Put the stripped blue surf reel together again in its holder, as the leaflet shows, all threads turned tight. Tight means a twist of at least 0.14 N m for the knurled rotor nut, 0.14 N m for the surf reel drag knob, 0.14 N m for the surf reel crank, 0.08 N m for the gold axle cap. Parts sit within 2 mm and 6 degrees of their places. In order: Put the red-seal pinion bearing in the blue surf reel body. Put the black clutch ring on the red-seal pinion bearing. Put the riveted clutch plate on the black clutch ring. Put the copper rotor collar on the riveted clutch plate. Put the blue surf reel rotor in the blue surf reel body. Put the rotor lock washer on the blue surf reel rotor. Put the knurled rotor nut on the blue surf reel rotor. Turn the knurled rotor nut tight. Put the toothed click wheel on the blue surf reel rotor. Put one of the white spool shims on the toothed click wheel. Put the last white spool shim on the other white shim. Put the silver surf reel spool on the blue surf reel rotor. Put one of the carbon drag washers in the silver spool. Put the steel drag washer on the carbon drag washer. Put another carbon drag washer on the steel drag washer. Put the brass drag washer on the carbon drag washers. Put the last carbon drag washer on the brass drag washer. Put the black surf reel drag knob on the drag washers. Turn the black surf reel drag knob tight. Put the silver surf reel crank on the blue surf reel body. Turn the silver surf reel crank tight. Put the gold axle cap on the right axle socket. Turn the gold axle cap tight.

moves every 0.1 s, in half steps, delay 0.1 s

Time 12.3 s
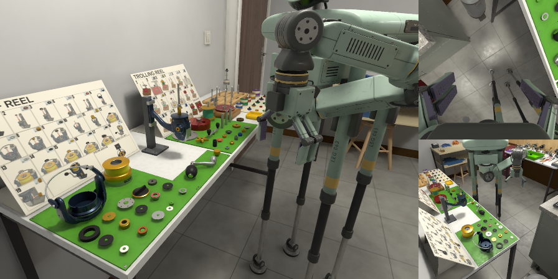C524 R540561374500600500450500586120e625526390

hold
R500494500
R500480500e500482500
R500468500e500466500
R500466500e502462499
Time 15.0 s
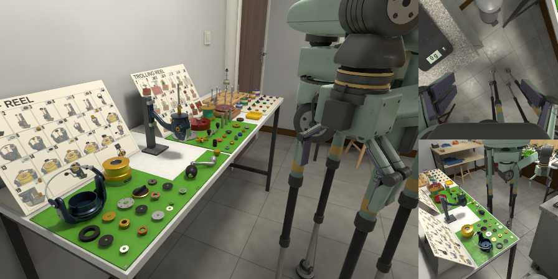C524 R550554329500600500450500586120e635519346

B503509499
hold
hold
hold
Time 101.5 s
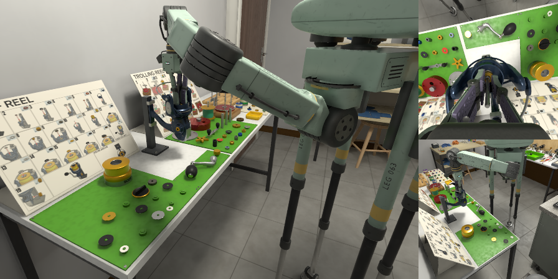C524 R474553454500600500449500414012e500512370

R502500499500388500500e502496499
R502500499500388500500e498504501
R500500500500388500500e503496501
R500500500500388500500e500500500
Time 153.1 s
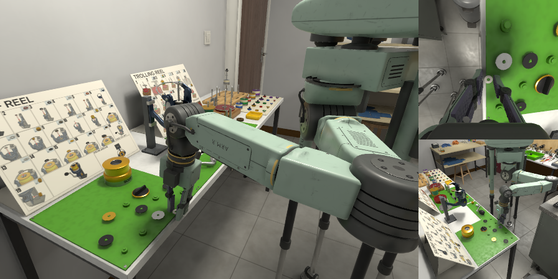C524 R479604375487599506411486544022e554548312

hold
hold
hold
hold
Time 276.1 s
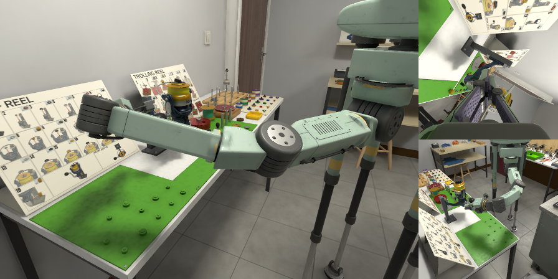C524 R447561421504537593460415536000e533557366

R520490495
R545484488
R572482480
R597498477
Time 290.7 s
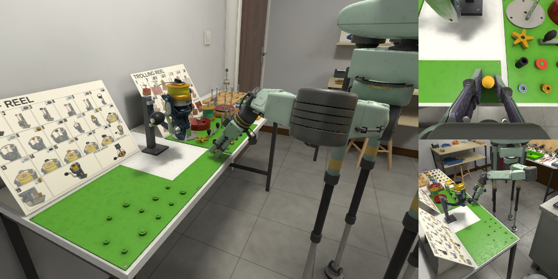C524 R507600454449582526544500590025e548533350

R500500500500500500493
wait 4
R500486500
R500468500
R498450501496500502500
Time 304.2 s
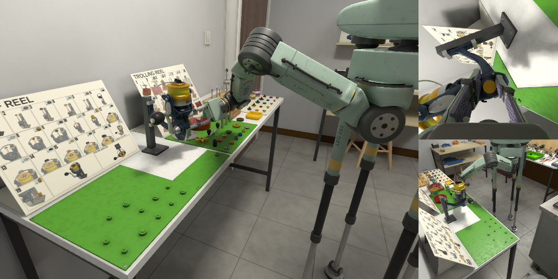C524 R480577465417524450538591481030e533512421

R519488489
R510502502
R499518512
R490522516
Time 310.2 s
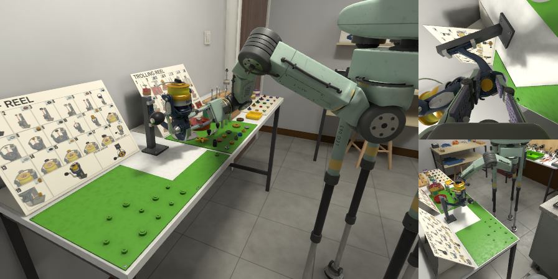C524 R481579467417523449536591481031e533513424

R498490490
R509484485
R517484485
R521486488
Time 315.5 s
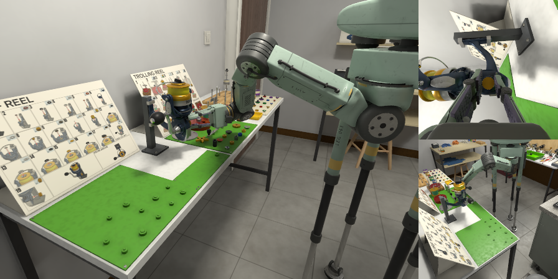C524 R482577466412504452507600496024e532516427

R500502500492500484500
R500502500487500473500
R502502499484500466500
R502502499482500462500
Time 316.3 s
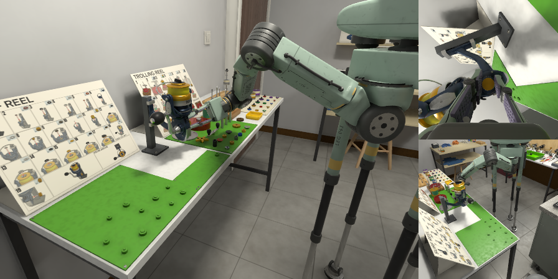C524 R482578466418526450541589480024e535509423

R502500499497498495500
hold
hold
R502500499499500498512
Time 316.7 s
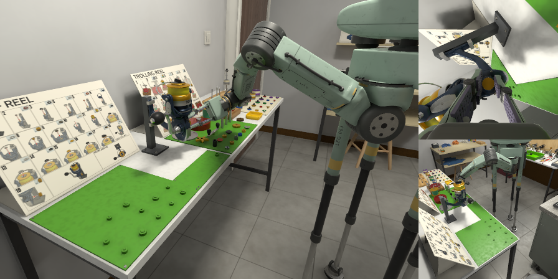C524 R482578466419528449544587478024e535509423

hold
R502500499
hold
R501500502
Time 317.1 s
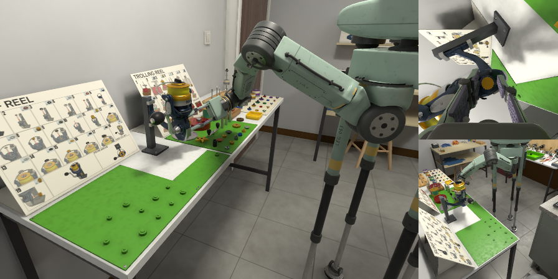C524 R482578466419528449544587477036e535509422

R510496507
R521492512502498499514
R534486517506498499500
R543482522514496498500e503494497
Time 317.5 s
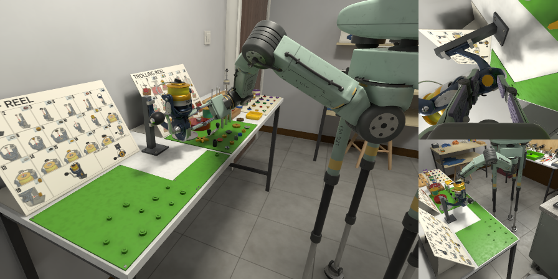C524 R485576467419529449545587479040e536508423

R545480517530492493500e498496472
R542480505546488490500e497494446
R541478499557484489500e489506424
R540476497559484488500e484520417
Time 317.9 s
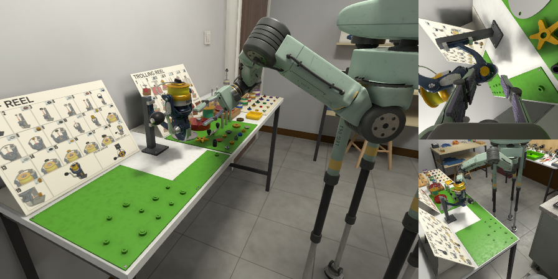C524 R495572470424546454550586505050e536507418

R536478497552486489500e490518425
R530482497544488491500
R522488499532490494500
R512492501518494496500
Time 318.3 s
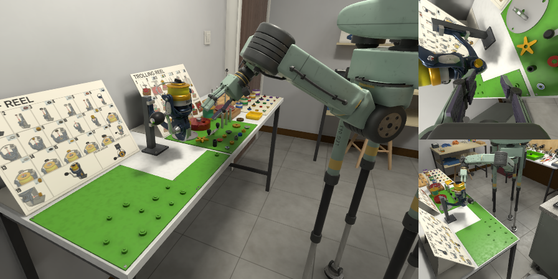C524 R502567469433566468554574540050e534510402

R505496502508498498500
hold
hold
hold
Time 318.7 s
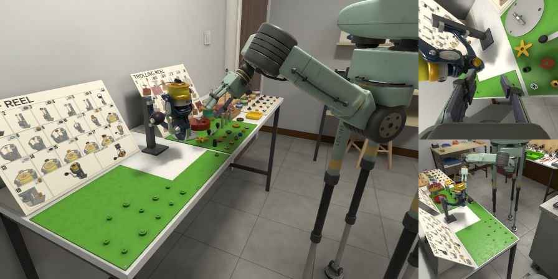C524 R504567470434569471554571545050e534510399

hold
hold
hold
hold
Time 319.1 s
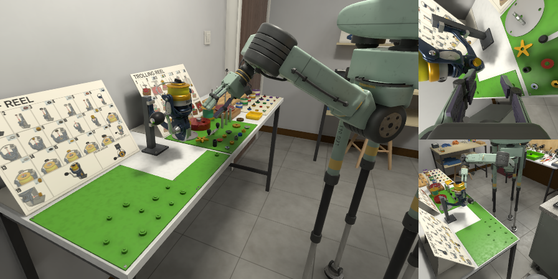C524 R503567470434569471554571545050e534510399

hold
hold
hold
hold
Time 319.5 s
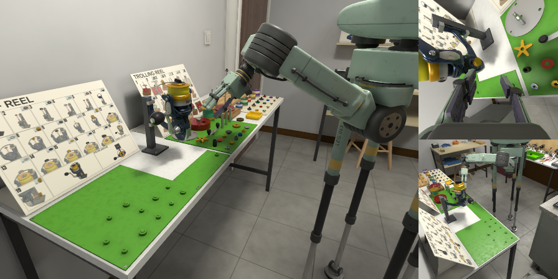C524 R503567470434569471554571545050e534510399

done
